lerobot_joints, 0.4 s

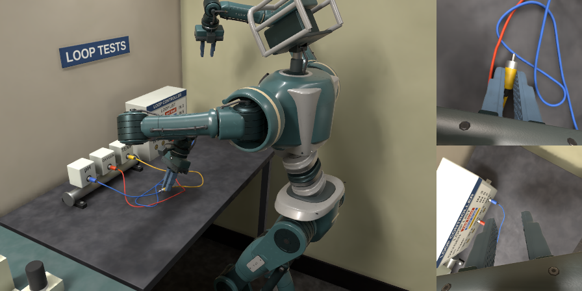R joints 135 26 -109 80 -76 98 -93, 525 -186 1232, 32 -25 -91, -64 -77 -1, 30. L joints 88 44 -115 123 -116 91 -23, 366 239 845, 12 39 -91, 96 -29 0, 12. Torso joints 390. Base. Camera -452 1035 1524, 54 -73 -42, -80 -60 2
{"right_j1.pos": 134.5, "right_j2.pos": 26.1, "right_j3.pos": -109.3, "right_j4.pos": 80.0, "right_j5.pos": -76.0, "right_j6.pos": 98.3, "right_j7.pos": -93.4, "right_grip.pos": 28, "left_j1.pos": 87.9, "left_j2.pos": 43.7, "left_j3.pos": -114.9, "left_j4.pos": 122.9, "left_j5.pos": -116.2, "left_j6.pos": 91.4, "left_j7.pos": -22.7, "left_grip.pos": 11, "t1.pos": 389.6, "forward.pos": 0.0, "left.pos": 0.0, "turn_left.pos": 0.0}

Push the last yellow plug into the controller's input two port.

{"right_j1.pos": 134.4, "right_j2.pos": 26.3, "right_j3.pos": -109.3, "right_j4.pos": 80.2, "right_j5.pos": -76.0, "right_j6.pos": 98.2, "right_j7.pos": -93.3, "right_grip.pos": 28, "left_j1.pos": 88.7, "left_j2.pos": 31.4, "left_j3.pos": -112.9, "left_j4.pos": 114.9, "left_j5.pos": -116.3, "left_j6.pos": 88.6, "left_j7.pos": -35.5, "left_grip.pos": 0, "t1.pos": 390.4, "forward.pos": -0.1, "left.pos": 0.0, "turn_left.pos": 0.0}
